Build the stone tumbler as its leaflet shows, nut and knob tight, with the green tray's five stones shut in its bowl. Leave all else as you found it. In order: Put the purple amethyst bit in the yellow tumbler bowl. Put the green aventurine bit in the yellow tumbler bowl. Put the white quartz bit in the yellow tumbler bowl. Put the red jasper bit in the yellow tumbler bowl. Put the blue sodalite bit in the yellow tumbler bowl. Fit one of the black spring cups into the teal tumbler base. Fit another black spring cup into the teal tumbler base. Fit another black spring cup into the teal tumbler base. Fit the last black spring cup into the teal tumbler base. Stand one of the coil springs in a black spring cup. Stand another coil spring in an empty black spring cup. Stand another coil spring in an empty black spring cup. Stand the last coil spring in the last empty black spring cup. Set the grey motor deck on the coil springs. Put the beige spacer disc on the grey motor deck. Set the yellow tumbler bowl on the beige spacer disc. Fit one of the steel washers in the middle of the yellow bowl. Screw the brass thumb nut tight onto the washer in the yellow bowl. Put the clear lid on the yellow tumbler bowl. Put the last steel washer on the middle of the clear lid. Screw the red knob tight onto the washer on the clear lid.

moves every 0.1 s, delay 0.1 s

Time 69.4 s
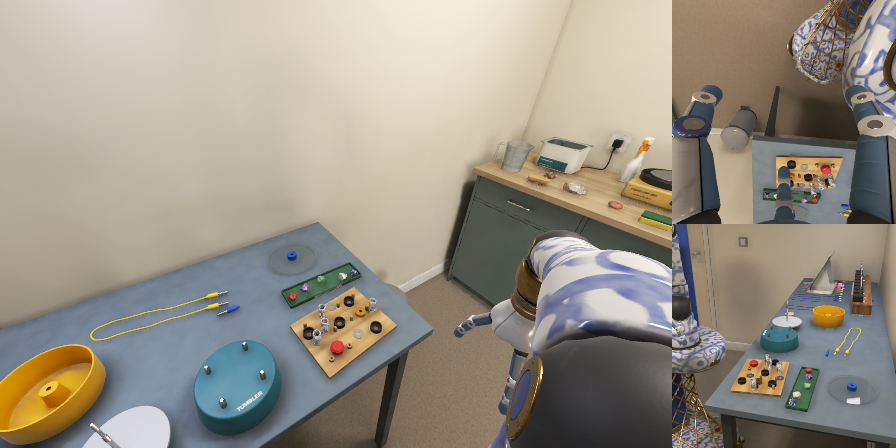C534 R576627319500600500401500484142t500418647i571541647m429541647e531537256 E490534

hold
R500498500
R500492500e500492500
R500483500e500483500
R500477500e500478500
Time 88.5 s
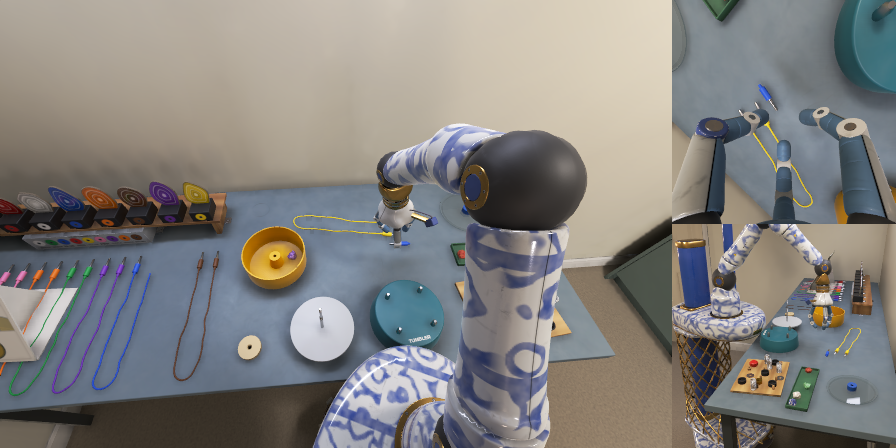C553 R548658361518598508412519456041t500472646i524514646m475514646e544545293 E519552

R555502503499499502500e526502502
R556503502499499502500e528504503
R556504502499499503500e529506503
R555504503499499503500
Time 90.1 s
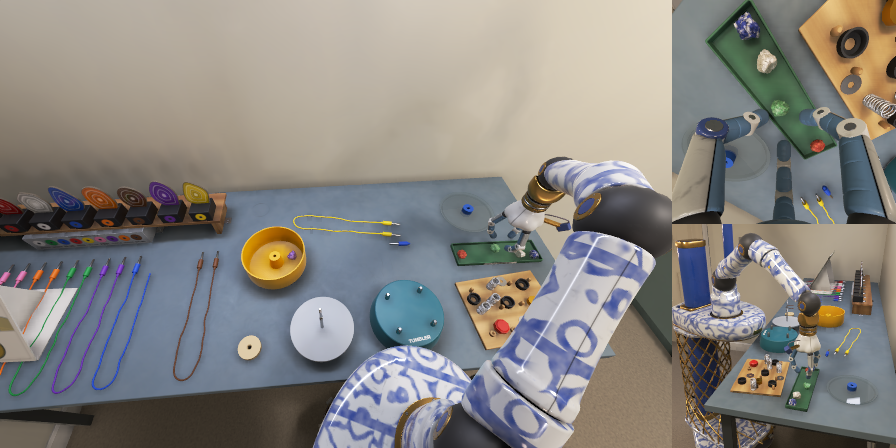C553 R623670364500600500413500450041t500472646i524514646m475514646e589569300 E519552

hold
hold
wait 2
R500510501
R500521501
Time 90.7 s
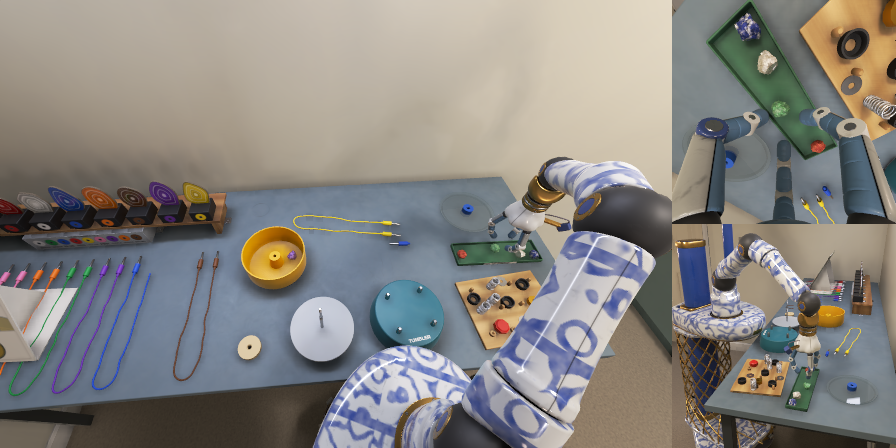C553 R624670364500600500413500450041t500472646i524514646m475514646e590570301 E519552

R501528501
R501527501
R500521501
R500515500
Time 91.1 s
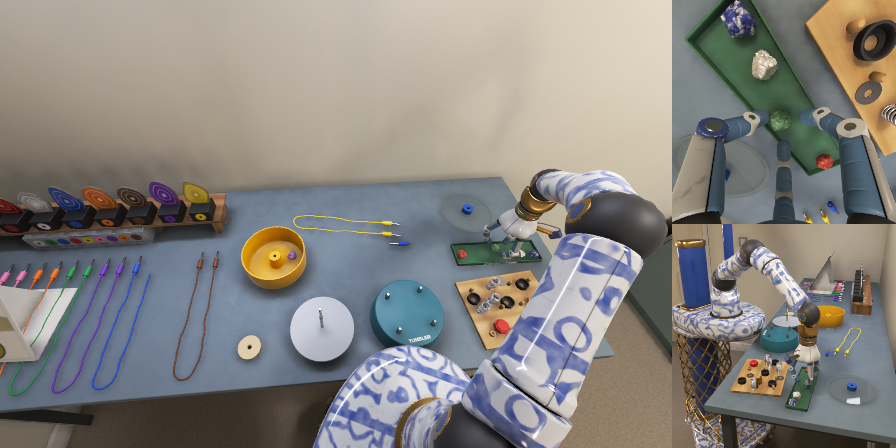C553 R624681364500600500413500450041t500472646i524514646m475514646e591576303 E519552

R500507500
hold
Rt500502500i498499500m502499500
Rt500504500i497498500m504498500
hold
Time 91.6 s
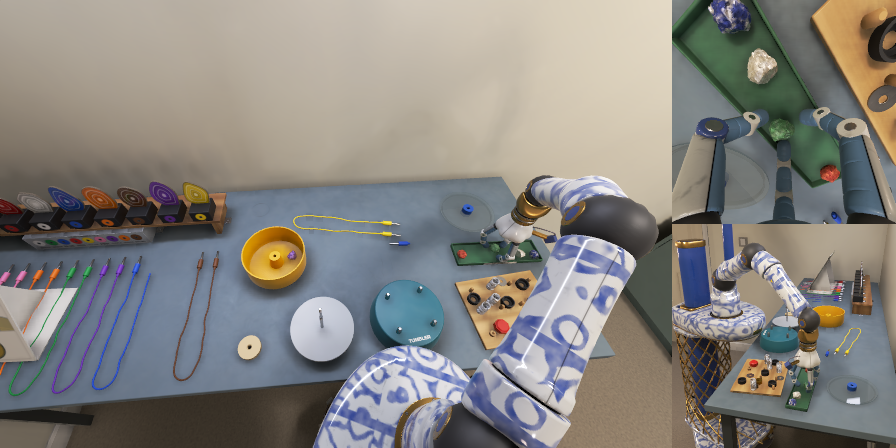C553 R624684364500600500413500450040t500473646i524514646m476514646e592577304 E519552

Rt500504500i496498500m504498500
Rt500504500i496498500m504498500
Rt500504500m504498500
Rt500504500i496498500m504498500
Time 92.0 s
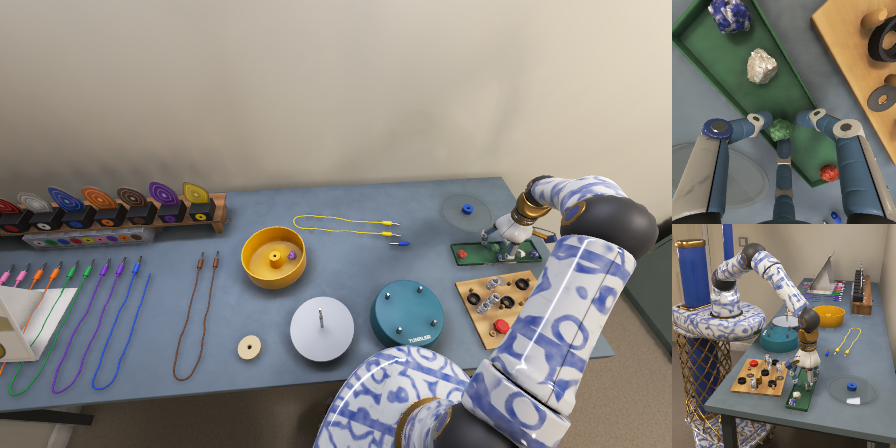C553 R624684364500600500413500450030t500477646i520512646m480512646e592577304 E519552

Rt500499500i496498500m499500500
Ri496498500m499500500
Ri496498500
Rt500501500i500499500m501499500
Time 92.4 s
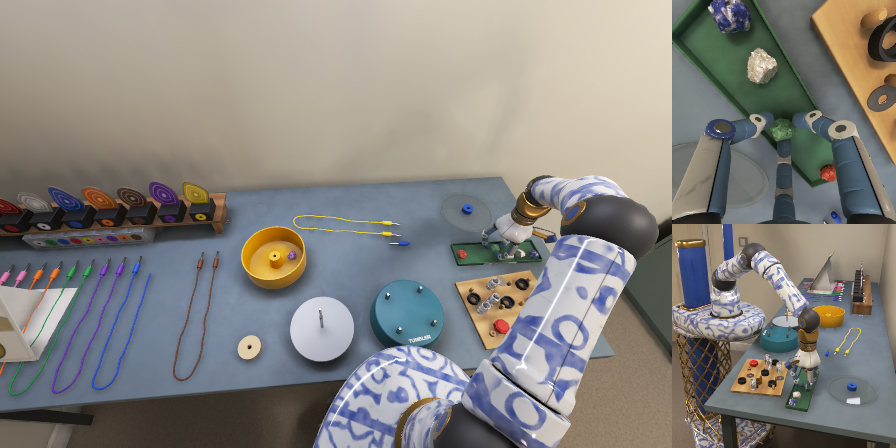C553 R624684364500600500413500450027t500477646i516510646m480511647e592577304 E519552

Rt500504499i496497498m505497498
Rt500506498i495497497m507496497
hold
hold
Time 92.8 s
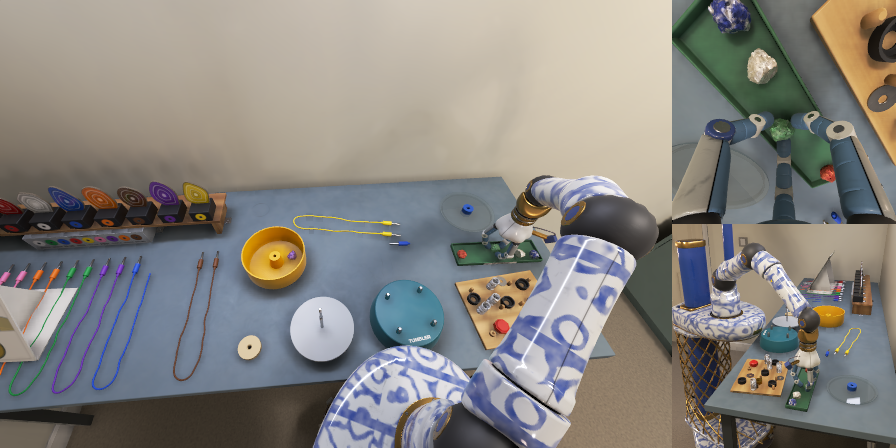C553 R624684364500600500413500450024t500479646i515509646m481511646e592577304 E519552

R500493500
R499486499500501500500
R496483499501507501500
R491483500501512502500
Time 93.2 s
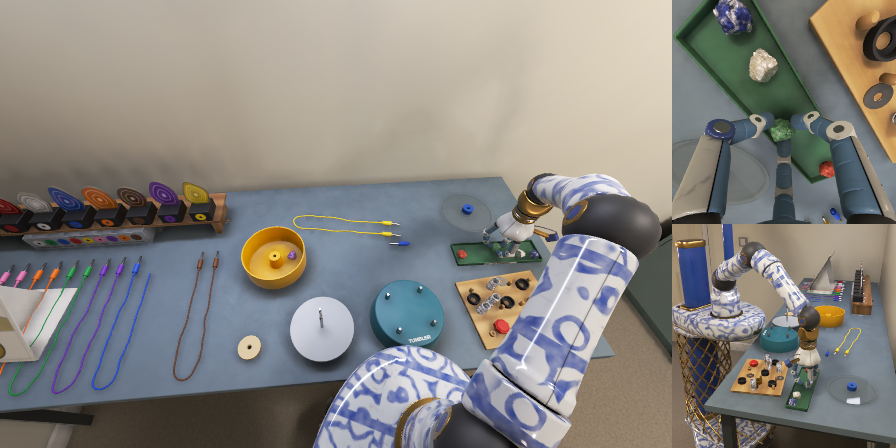C553 R623681364500600500412500452024t500479646i515509646m482511646e591574302 E519552

R480483499500516504500
R469483498500518504500
R458483498499518504500
R451484498499517504500e473475497
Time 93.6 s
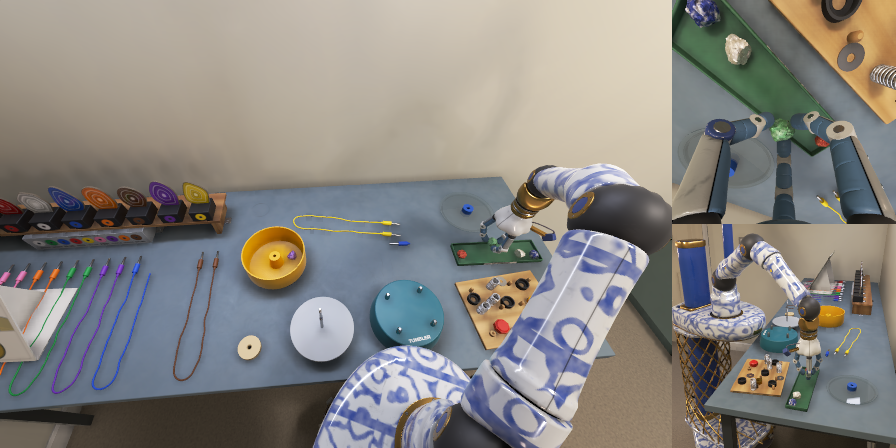C553 R613673364496600502403496474024t500479646i515509646m482511646e585565301 E519552

R447486498499516503500
R446487497499515503500
R445489497499513504500
R446490497499512504500
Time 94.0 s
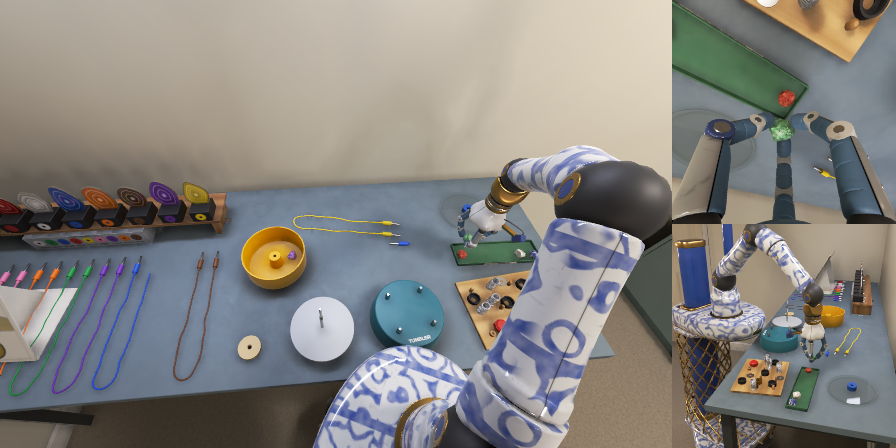C553 R591668363492600502400492497024t500479646i515509646m482511646e573556299 E519552

R445491497499512503500
R444491497499511503500
R445492497498511503500
R446493497498511503500
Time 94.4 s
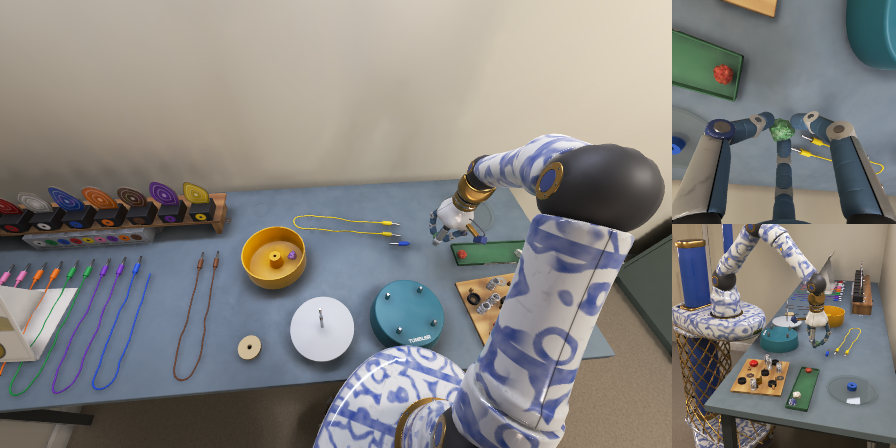C553 R568664362488599503402488515024t500479646i515509646m482511646e562550297 E519552

R444494497499511503500
R445494497499510503500
R445494497498510503500
R444495497498510503500
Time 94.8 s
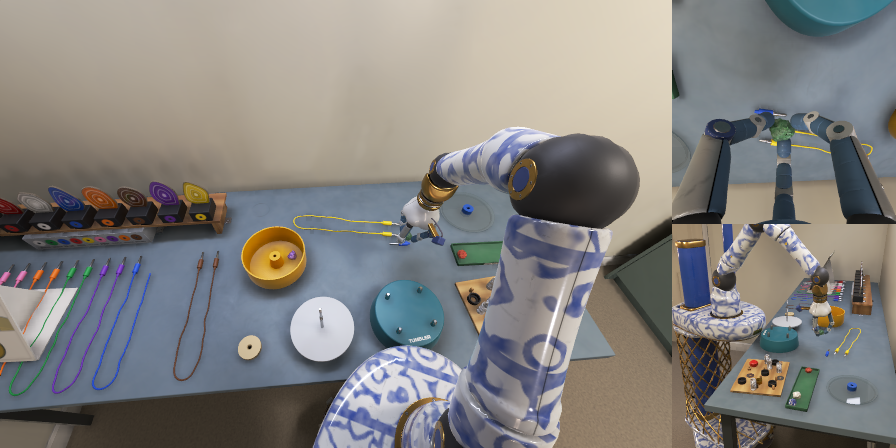C553 R544661361485599504406485531024t500479646i515509646m482511646e552547295 E519552

R445495497499510503500e473497498
R445495497499511503500e473498498
R444496497498511503500
R445496497498510503500
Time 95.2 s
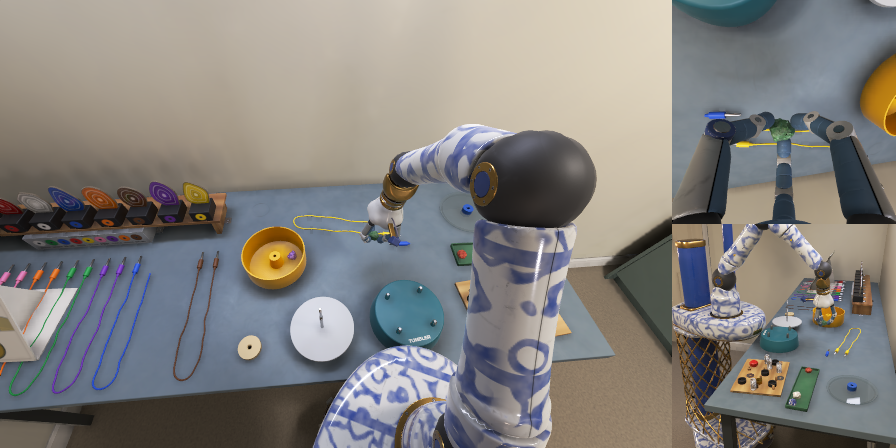C553 R520659359482598504413482545024t500479646i515509646m482511646e541546294 E519552

R445497497498510503500
R445497497498511503500
R444498497498512503500
R445498497498512503500
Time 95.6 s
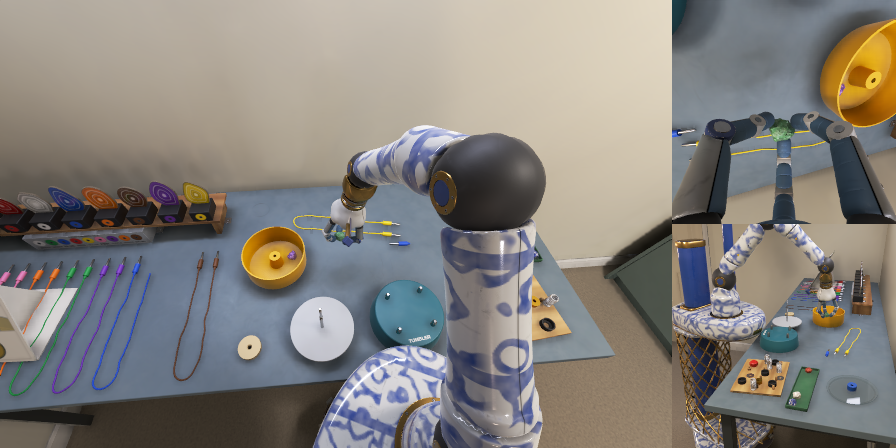C553 R497658358479598504422481559024t500479646i515509646m482511646e531548295 E519552

R444498496498512503500
R445500496498513503500
R445501497497514504500
R446502497497515505500
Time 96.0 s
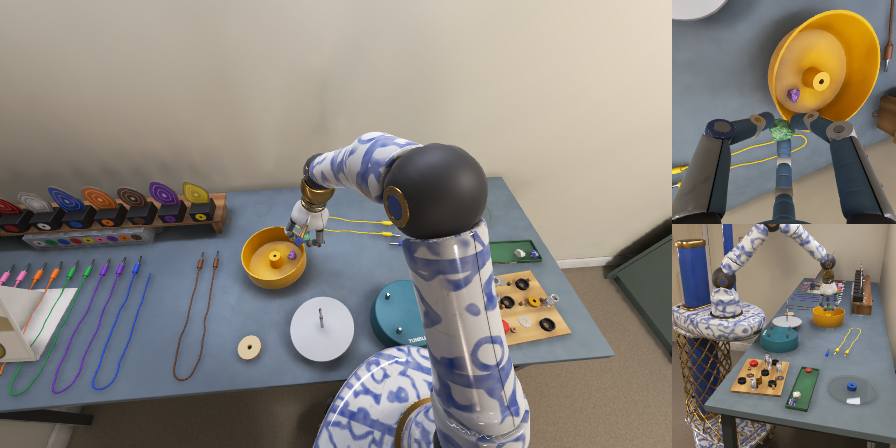C553 R473658357477597505435481573024t500479646i515509646m482511646e519552295 E519552

R449503497497516505500
R453505497496517505500
R463507498495517505500
R475508499496516505500
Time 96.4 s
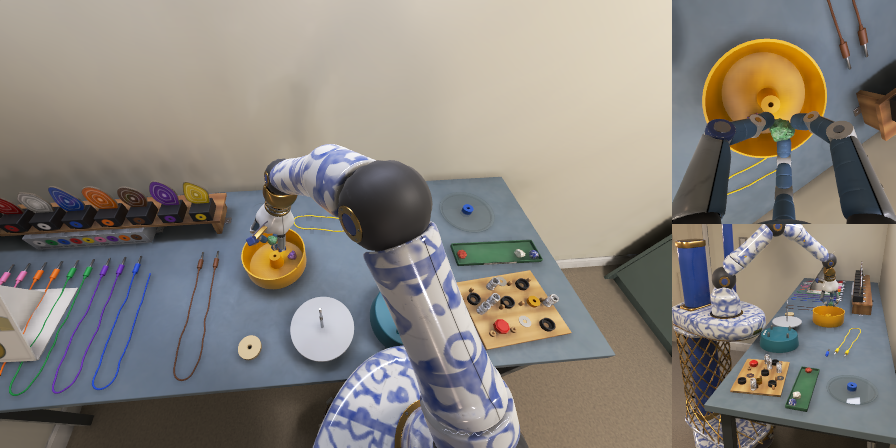C553 R452660356472596506456482588024t500479646i515509646m482511646e509557296 E519552

R487507499497512504500
R494504499498508502500
R499502500499504501500
R500501500500502501500
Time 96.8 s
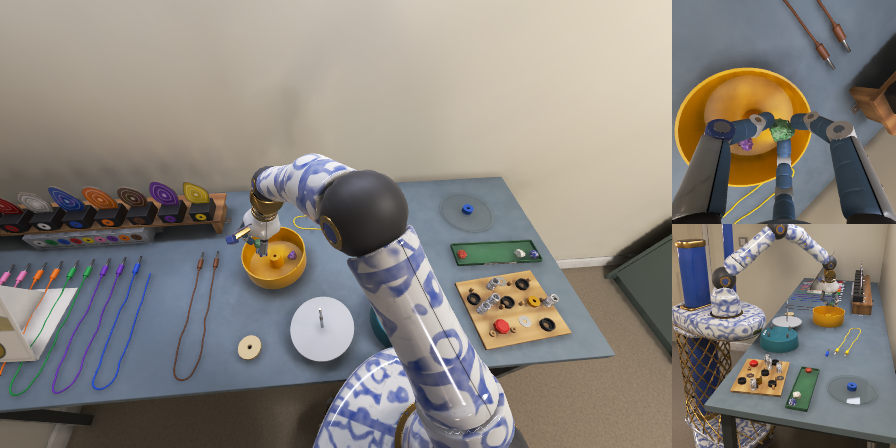C553 R446663356469595507471484594024t500479646i515509646m482511646e507559296 E519552

hold
R500500500
hold
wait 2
R501505501500500503500
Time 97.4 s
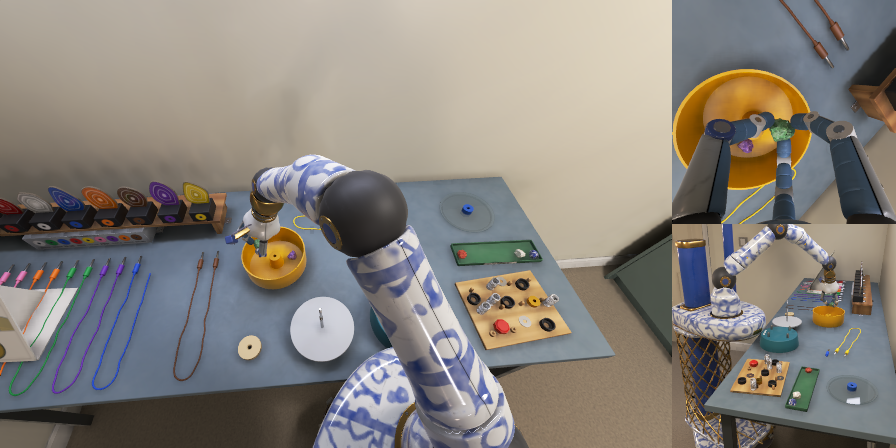C553 R446663356468595507472484595024t500479646i515509646m482511646e507559296 E519552

R501513502501500506500e506503507
R501526502501500506500
R500534501501500503500
R500534500
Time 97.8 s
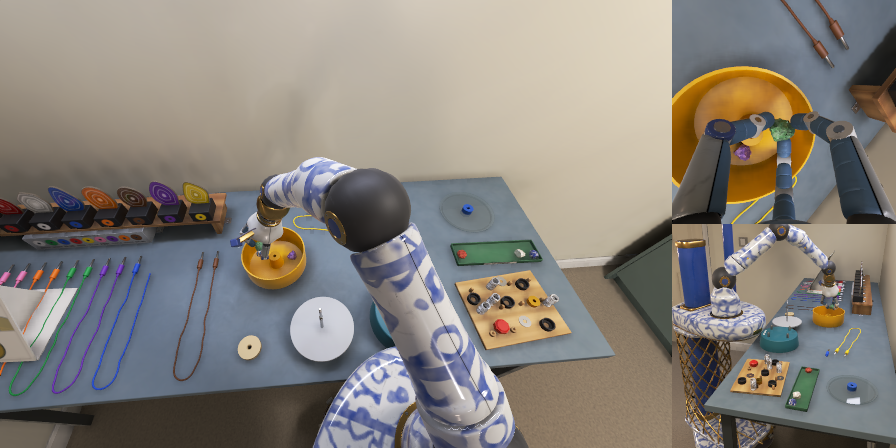C553 R446671356462592508473481594024t500479646i515509646m482511646e508563301 E519552

R500527500
R500519500
R500513500i497499499m504498499
R500507500t500501500i499500500m501499500
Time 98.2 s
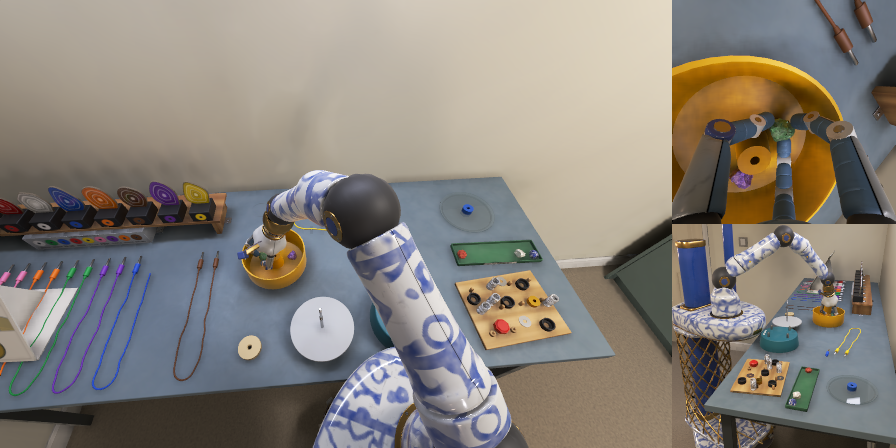C553 R446681356462592508473481594024t500479646i515509646m482511646e507568304 E519552

Rt500499500i501500500m499500500
Rt500498500i501500500m499500500
Rt500498500i502501500m498501500
hold
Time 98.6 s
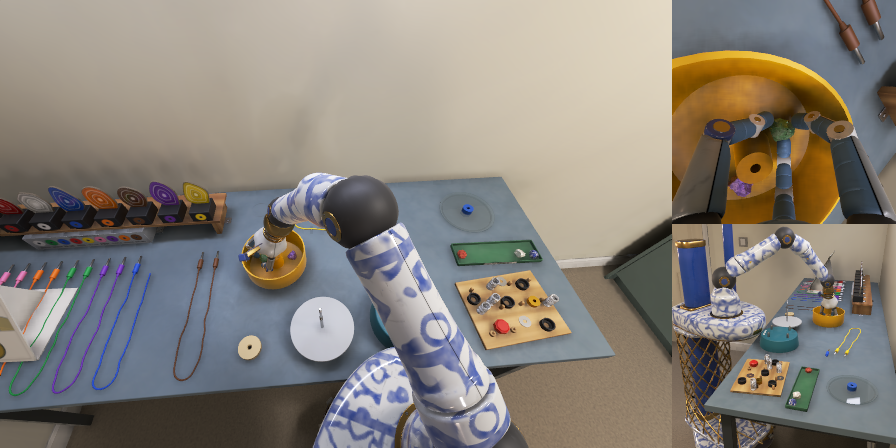C553 R446683356462592508473481594027t500477646i516509646m480511646e507569305 E519552

Rt500499500
Ri504502500m500500499
Rm500501500
hold
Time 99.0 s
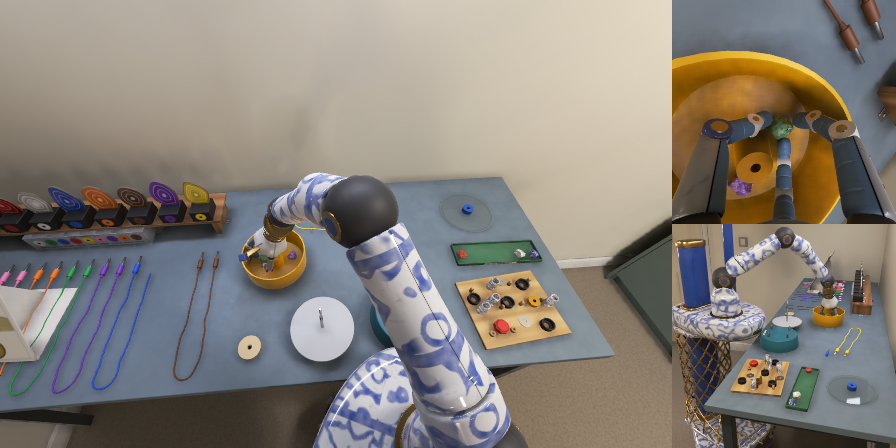C553 R446683356462592508473481594030t500476646i518511646m479512646e507569305 E519552

hold
R500490500
R500479499
R501471499
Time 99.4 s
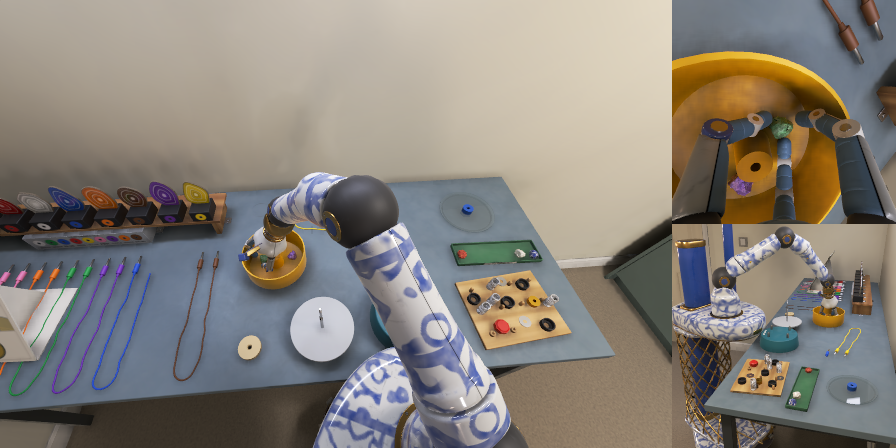C553 R446680356462592508473481594032t500476646i521512646m479513646e508566303 E519552

R501469500500501500500i501501500
R502470500499503500500
R506472499497506499500t500496500i503502500m497501500
R519476500494510497500i504502500m496502500
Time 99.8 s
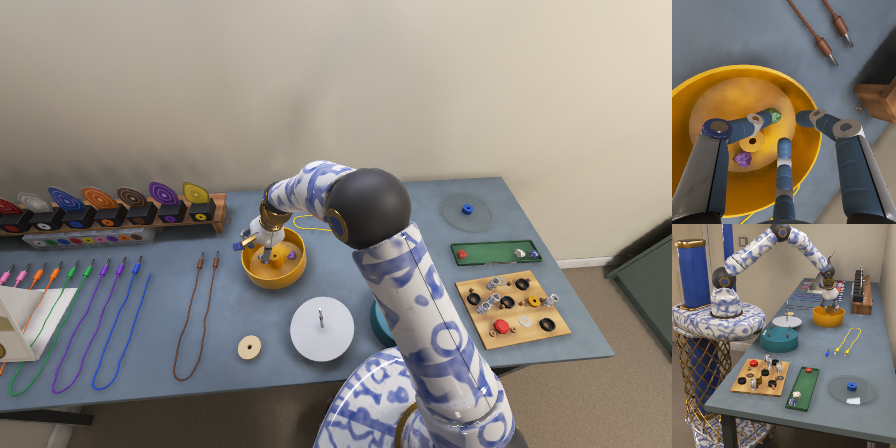C553 R447667356462592509476481595033t500476646i521512646m479513646e510559298 E519552

R534480501493514496500
R545484502494514496500m498501500
R551488502495513497500
R554492502495511497500
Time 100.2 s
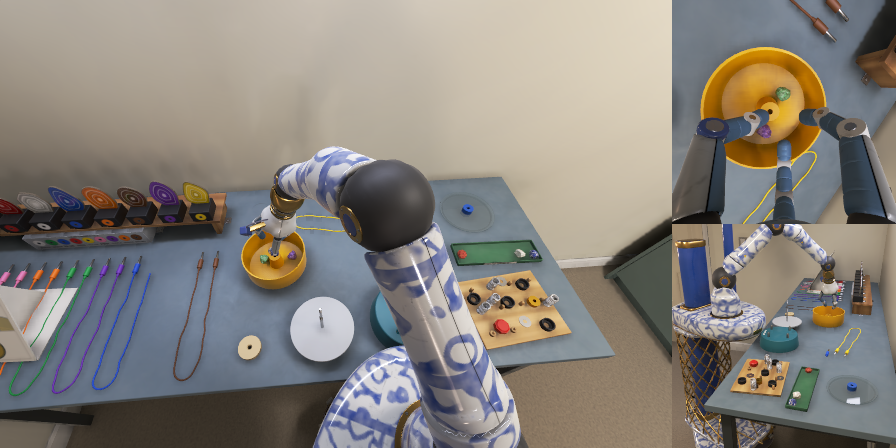C553 R462659357468594507494490599041t500472646i525514646m475514646e516552293 E519552

R555494502495510497500
R555495502496509497500
R555496502497509498500e517491494
R555497502497509498500
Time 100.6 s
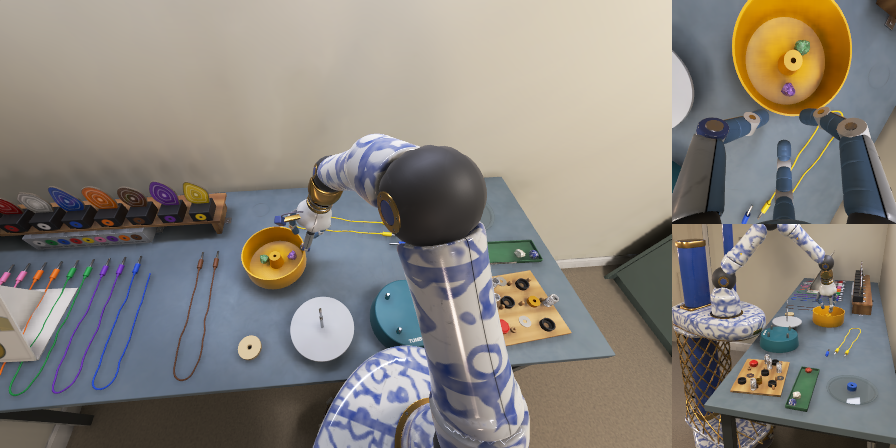C553 R485657357472596506509496600041t500472646i525514646m475514646e525547291 E519552

R555498501497508497500
R555499502497508497500
R554499502497508498500
R555499502497507498500
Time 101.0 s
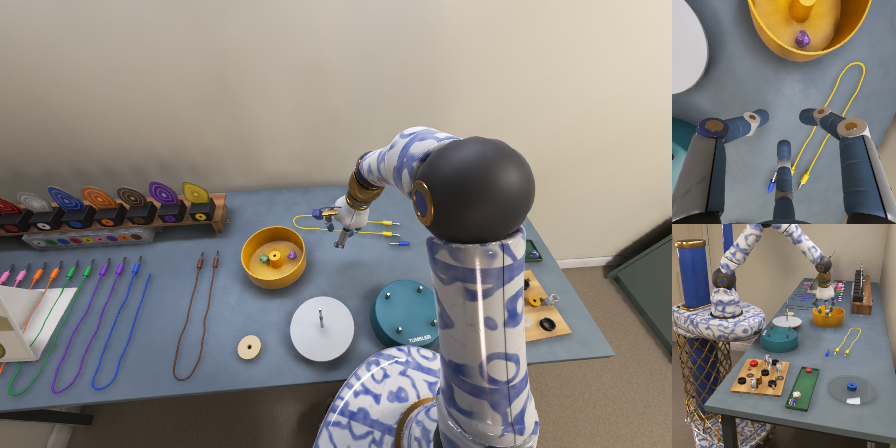C553 R509656358475597506521500598041t500472646i525514646m475514646e532544290 E519552

R555500502498507497500
R554501502498507497500
R555501502498507498500
R555501502498507498500
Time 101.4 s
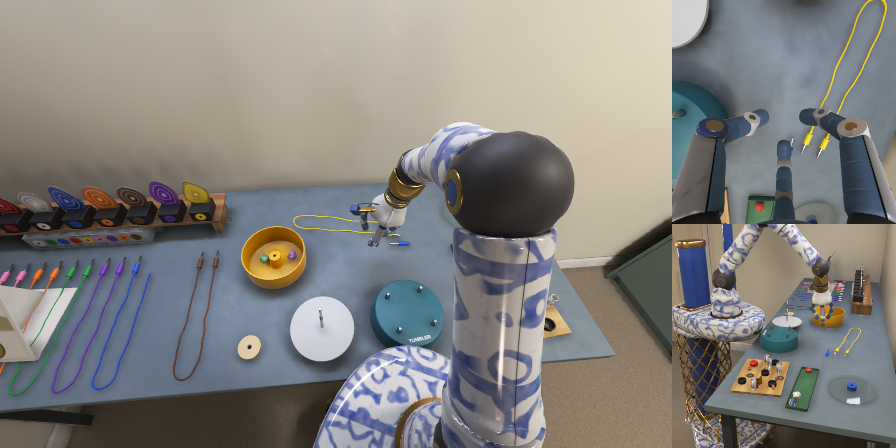C553 R532656359479598505531502595041t500472646i525514646m475514646e540544292 E519552

R555501502498508498500
R555502502498508497500
R554503501498507497500
R555502502498507498500
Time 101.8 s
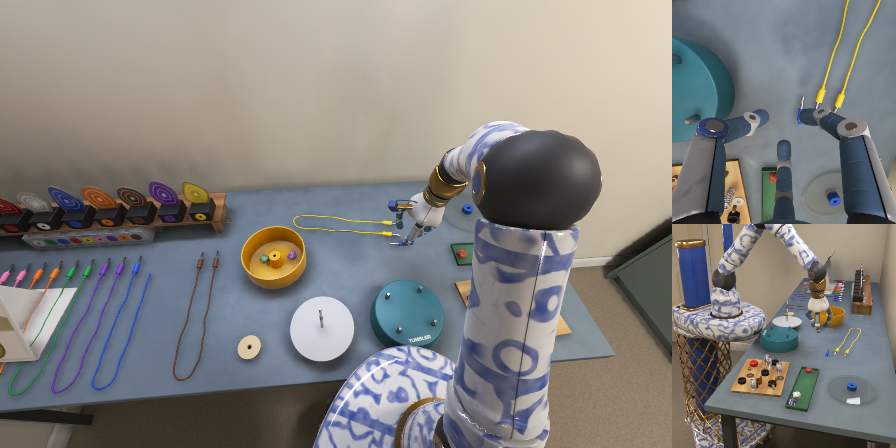C553 R556656359482598504542504591041t500472646i525514646m475514646e547546295 E519552

R554503501498507498500e516510512
R555504502498508498500e516511512
R554504502498508497500e518513512
R554504501499508497500e520514512
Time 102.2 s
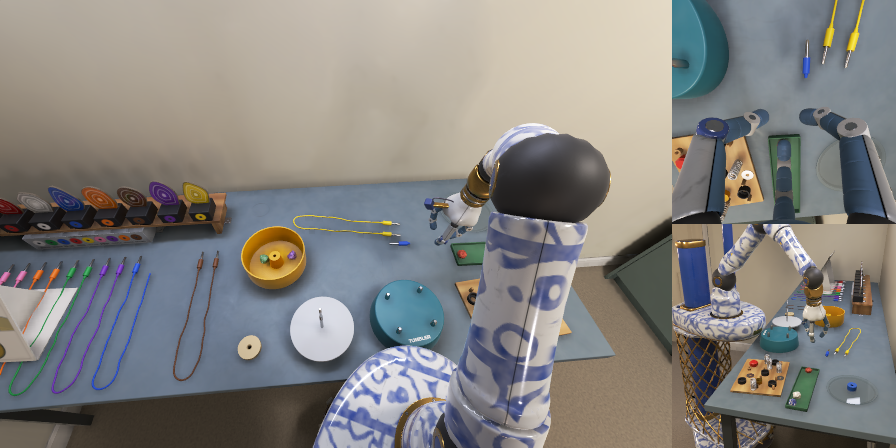C553 R579658360485599503551506586041t500472646i525514646m475514646e555551300 E519552

R555505501499508497500
R554505502499509497500
R554506502499509497500
R554507502499510497500
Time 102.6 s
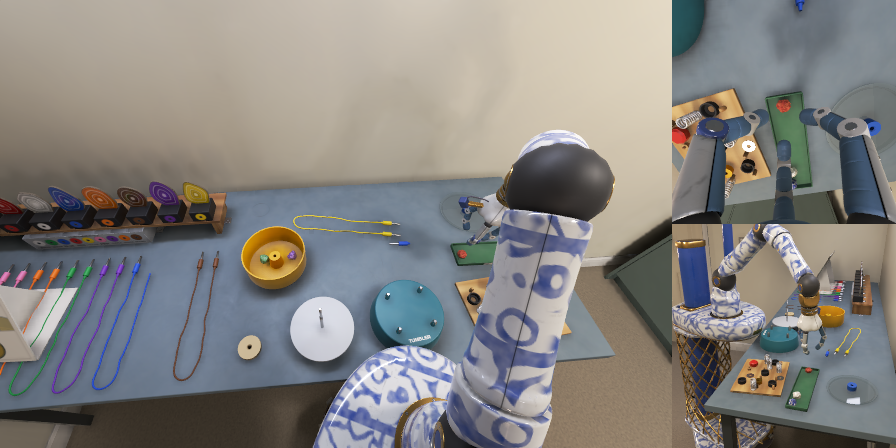C553 R602660360489599502562505578041t500472646i525514646m475514646e565559305 E519552

R554508501499510497500
R554509501499511497500
R552511501499513496500
R547513502498515495500
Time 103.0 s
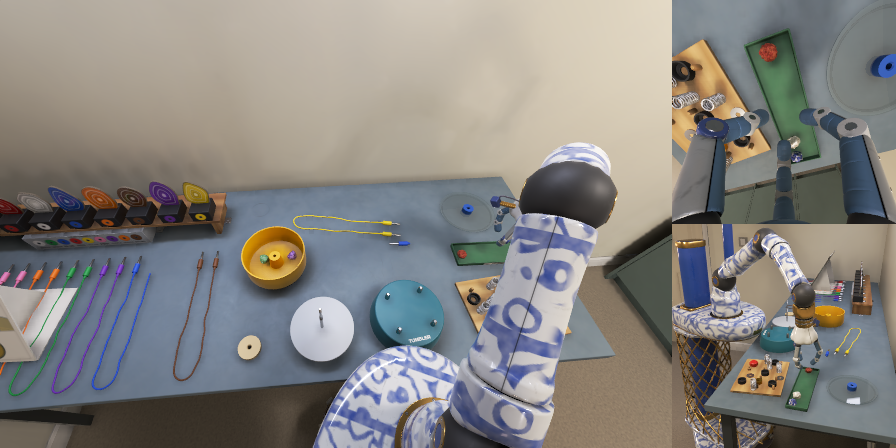C553 R625664361493600501573504568041t500472646i525514646m475514646e577570309 E519552

R538515502498516495500
R523512501500513496500
R510508500500508497500
R503503500500504498500
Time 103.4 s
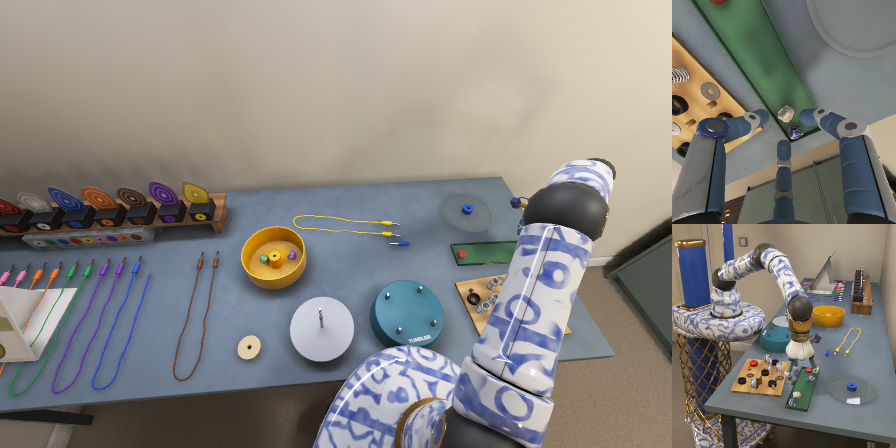C553 R639669361498600500586501552041t500472646i525514646m475514646e582579311 E519552

R501502501
hold
hold
hold
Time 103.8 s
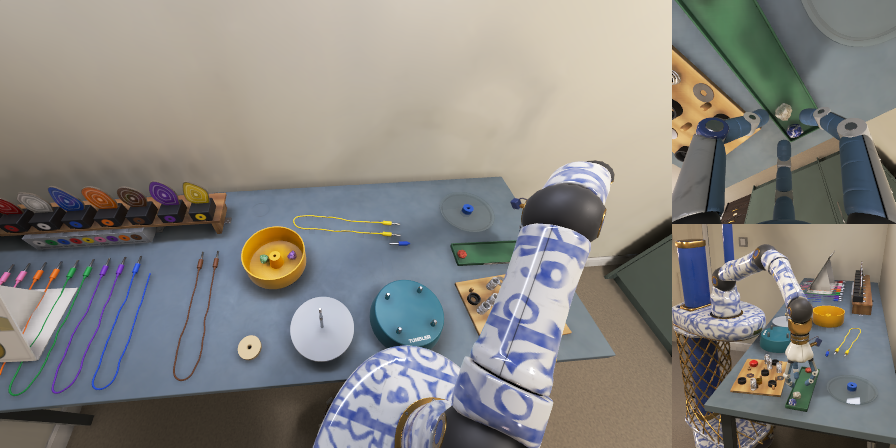C553 R640670361500600500587500550041t500472646i525514646m475514646e582579311 E519552

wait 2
R501510500
R502521500
R502528500500501500500
R502527500
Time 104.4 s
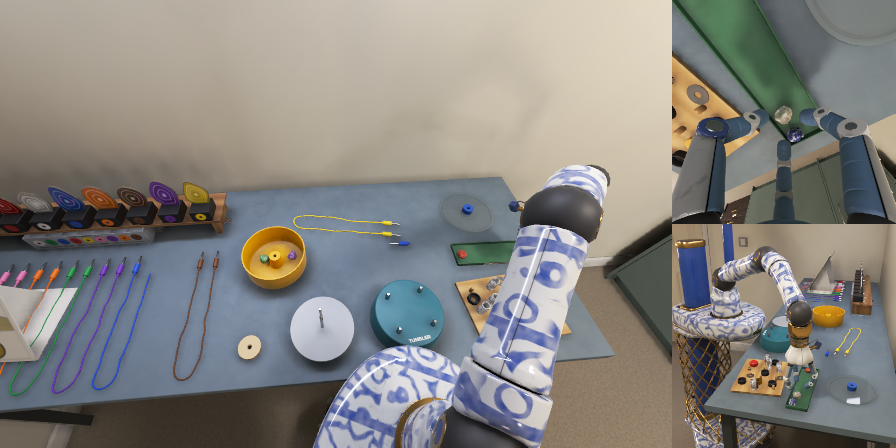C553 R640676361500600500587500550041t500472646i525514646m475514646e583583312 E519552

R501521500
R500514500
R499507500
hold
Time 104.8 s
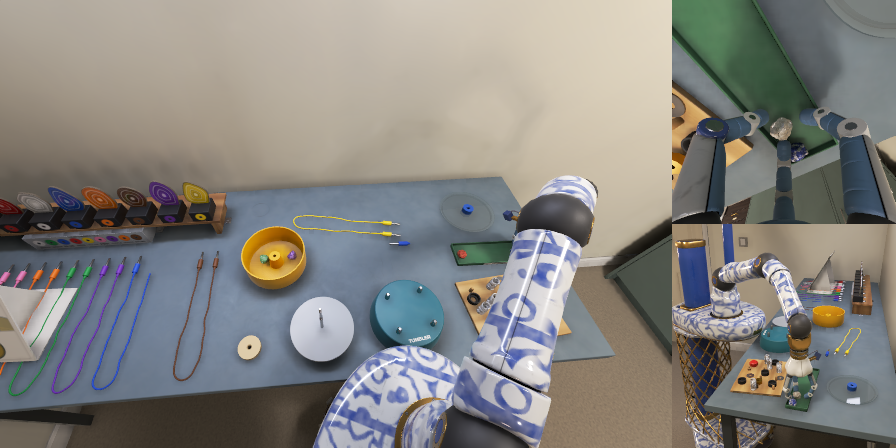C553 R641684361500600500587500549041t500472646i525514646m475514646e584586313 E519552

hold
Rt500502500i498499500m501499500
Rt500504500i496498500m503498500
hold
Rt500504500i496498500
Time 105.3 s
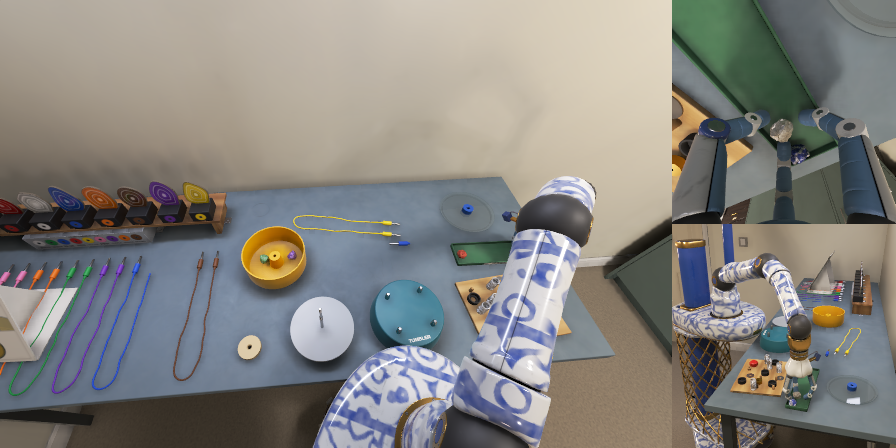C553 R641684361500600500587500549036t500475646i522513646m477513646e584586314 E519552

Rt500504500i496498500m503498500
Rt500504501m503498501
Rt500504501i497498501
Rt500505500i497498500m503498500
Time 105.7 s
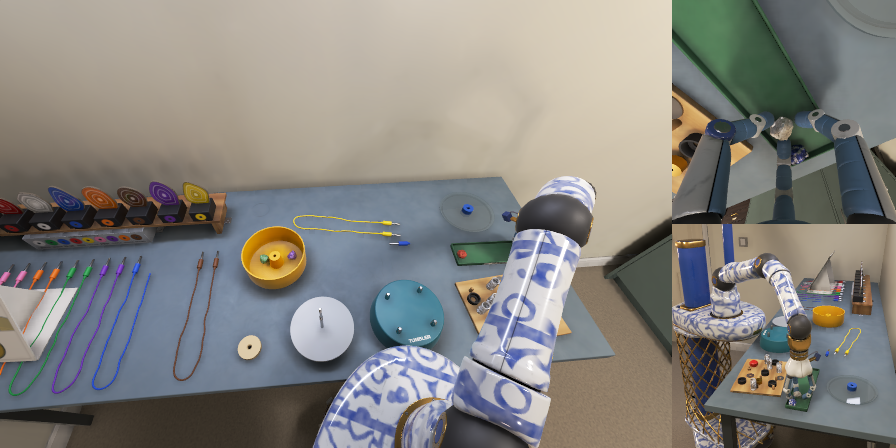C553 R641684361500600500587500549029t500479647i519511646m479512647e584586314 E519552

Rt500506499i496498500m500499500
Rt500501499i495497500
Rt500502499i498499499m502499499
Rt500506497i495496497m507496497
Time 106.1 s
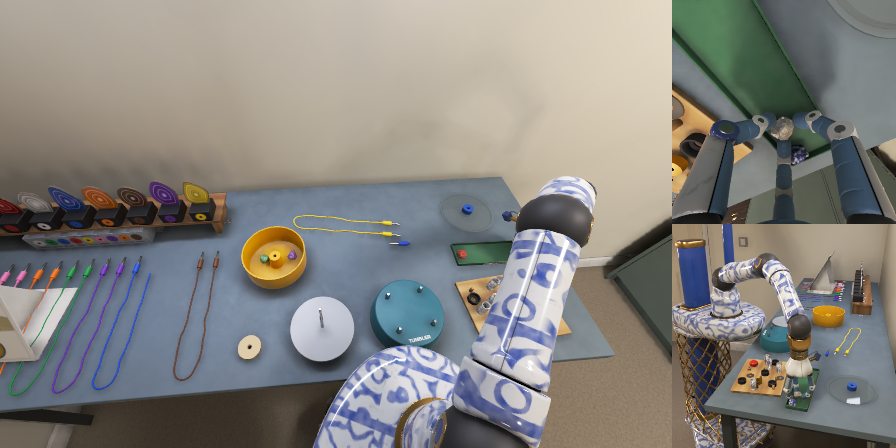C553 R641684361500600500587500549026t500480647i516510647m479512647e584586314 E519552

Rm508496497
hold
Rt500506498i495497498m506496498
hold
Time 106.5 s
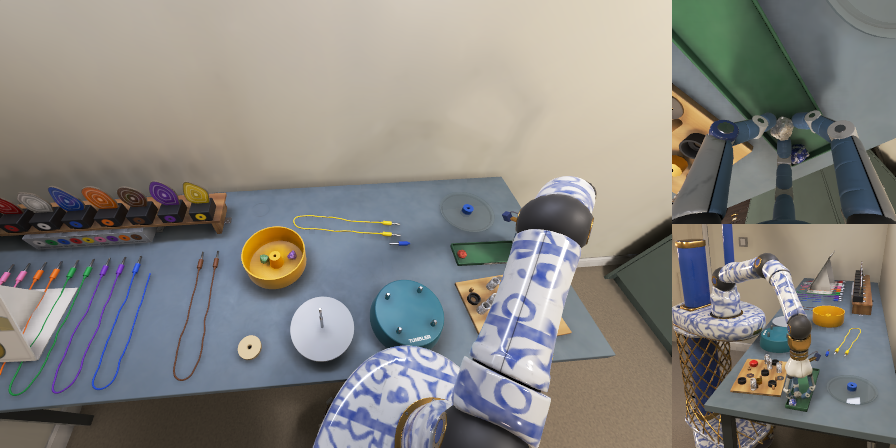C553 R641684361500600500587500549025t500481646i517510646m480512646e584586314 E519552

hold
R500494500
R497486500500499500500
R485477499498496501500
R471473498496493503500e479479501
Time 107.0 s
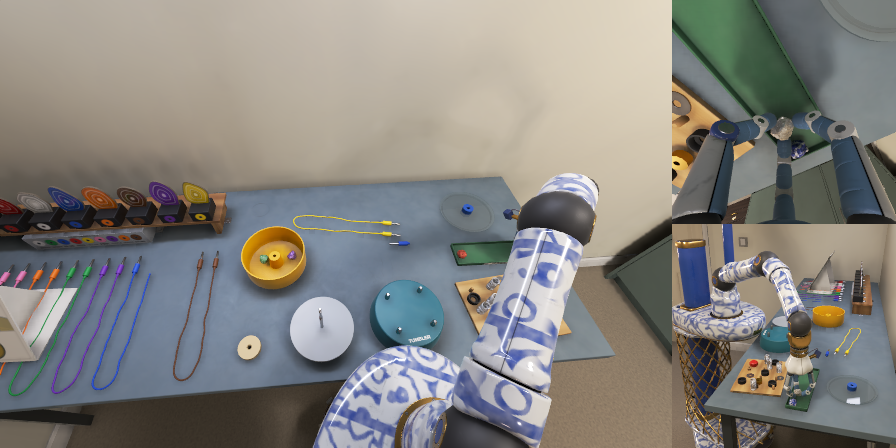C553 R638679361499600499586501551025t500482647i517510646m480512646e582582313 E519552

R458475497495493503500
R450480496495494503500
R445483495496495502500
R445486496497496502500
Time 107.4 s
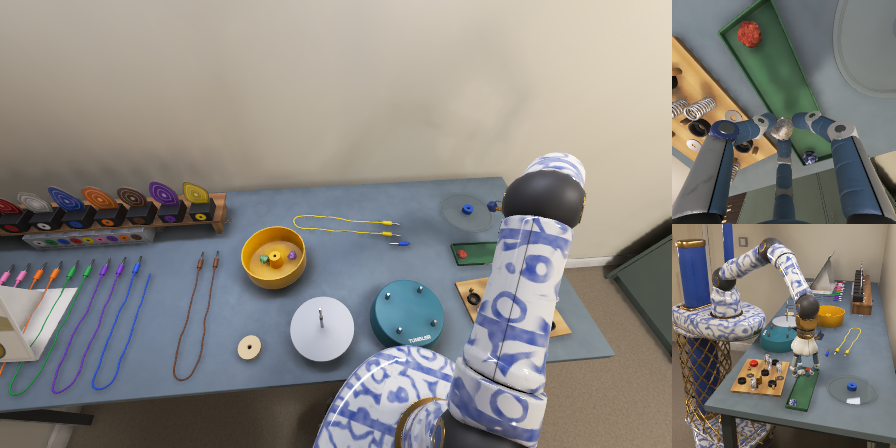C553 R618670359496600493581507559025t500482647i517510646m480512646e569571312 E519552

R444488496497496502500
R443489496497496503500
R443490495497496503500
R444491495497497502500
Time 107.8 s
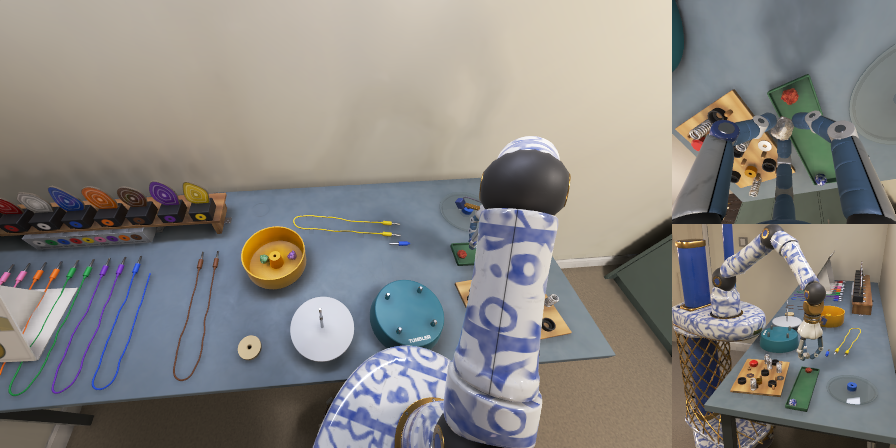C553 R595665358494599490577511563025t500482647i517510646m480512646e555561309 E519552

R443492495497497502500
R443492495497497502500
R444493495497497502500e472490491
R445494495498497502500e473491491
